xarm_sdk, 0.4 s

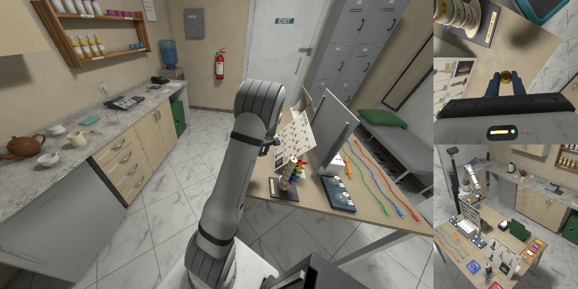R 137 -539 195, 0 -1 -100, 59 80 -1, 24. Base. Head -52 39. Camera -24 82 743, 47 -61 -63, -79 -61 0
arm.set_servo_cartesian([137.2, -539.5, 194.9, -179.6, 0.1, 143.5])
arm.set_gripper_position(186)
base.move(0.0, 0.0, 0.0)
head.move(-52.1, 39.3)

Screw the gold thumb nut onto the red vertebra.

arm.set_servo_cartesian([99.4, -538.7, 251.6, -179.8, -0.1, 184.5])
arm.set_gripper_position(0)
head.move(-52.3, 39.3)
